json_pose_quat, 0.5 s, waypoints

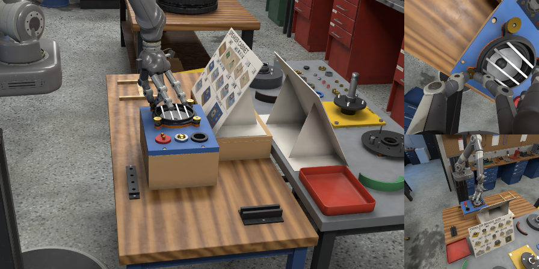R 464 108 993, 2 -3 -100, 50 -87 4, 7, tips 0 -17 176, 30 124 157, 0 14 178, -30 124 157. Base. Camera 169 -1447 1694, 26 84 -47, 96 -27 5
{"arm": {"position": [0.464, 0.108, 0.993], "rotation": [0.019, 0.966, 0.259, 0.008], "gripper": 0.007, "thumb": [0.000, -0.017, 0.176], "index": [0.030, 0.124, 0.157], "middle": [0.000, 0.014, 0.178], "ring": [-0.030, 0.124, 0.157]}, "base": [0.000, 0.000, 0.000]}

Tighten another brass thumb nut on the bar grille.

{"arm": {"position": [0.462, 0.109, 0.985], "rotation": [0.018, 0.947, -0.321, -0.008], "gripper": 0.006, "middle": [0.000, 0.015, 0.179]}, "base": [0.000, 0.000, 0.001]}
